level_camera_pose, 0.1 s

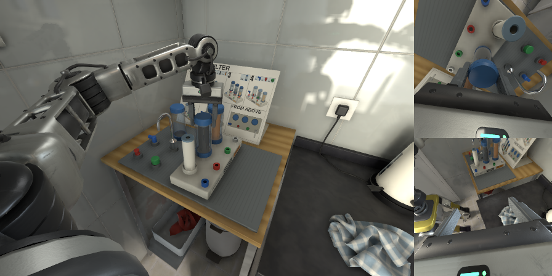R 371 134 51, -58 59 56, 65 -8 76, 110. L -11 282 485, 0 100 0, -99 0 14, 56. Base. Head 41 35. Camera 1311, 0 58 82, 100 0 0
R593533263442559556565492576110 L497570371500600500401500514056 B500500500 E500500

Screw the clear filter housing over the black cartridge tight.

R593534263 L497570371500600500419500558051
